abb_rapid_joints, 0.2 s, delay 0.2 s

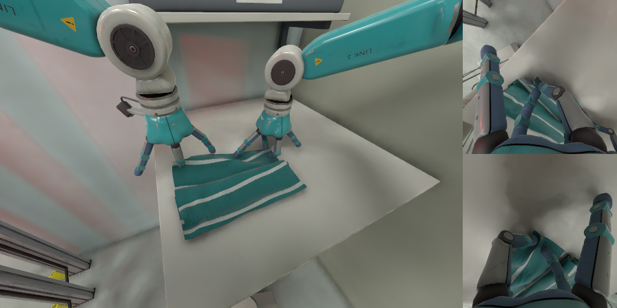R joints 69 33 -88 80 -103 68 56, 476 -146 8, 1 -1 -100, -99 -13 -1, 13, tips 0 -15 118, 92 0 112, 0 11 117, -93 0 111. L joints 80 31 -95 97 -103 67 106, 414 79 59, 6 1 -100, 94 34 6, 0, tips 0 6 125, 83 0 119, 0 -7 125, -75 0 122. Torso joints 496. Base. Head -6 42. Camera 160 -8 297, 74 -8 -67, -10 -99 0
T_ROB_R: MoveAbsJ [69.2,33.3,-87.5,80.0,-102.7,67.9,55.9], vmax, fine, tool0;
T_ROB_R: g_MoveTo 12.7;
T_ROB_R: Set_thumb [0.0,-14.8,117.7];
T_ROB_R: Set_index [92.2,0.0,112.1];
T_ROB_R: Set_middle [0.0,11.3,117.0];
T_ROB_R: Set_ring [-92.7,0.0,111.5];
T_ROB_L: MoveAbsJ [80.4,30.8,-94.7,97.5,-103.0,67.4,105.8], vmax, fine, tool0;
T_ROB_L: g_MoveTo 0.0;
T_ROB_L: Set_thumb [0.0,5.8,124.9];
T_ROB_L: Set_index [83.4,0.0,118.6];
T_ROB_L: Set_middle [0.0,-6.6,124.5];
T_ROB_L: Set_ring [-75.2,0.0,122.2];
Set_torso [496.4];
Set_base [0.0,0.0,0.0];
Set_head [-6.0,42.1];

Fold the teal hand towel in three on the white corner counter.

T_ROB_R: MoveAbsJ [68.9,33.0,-87.6,79.4,-102.5,67.9,55.5], vmax, fine, tool0;
T_ROB_R: g_MoveTo 41.2;
T_ROB_R: Set_thumb [0.0,-30.3,124.8];
T_ROB_R: Set_index [96.4,0.0,108.7];
T_ROB_R: Set_middle [0.0,25.0,122.9];
T_ROB_R: Set_ring [-96.0,0.0,108.1];
T_ROB_L: MoveAbsJ [80.4,30.7,-94.6,97.2,-102.9,67.4,105.6], vmax, fine, tool0;
T_ROB_L: g_MoveTo 0.4;
T_ROB_L: Set_thumb [0.0,-25.1,100.0];
T_ROB_L: Set_index [84.4,0.0,118.2];
T_ROB_L: Set_middle [0.0,32.7,86.9];
T_ROB_L: Set_ring [-75.1,0.0,122.3];
Set_base [0.1,0.0,0.0];
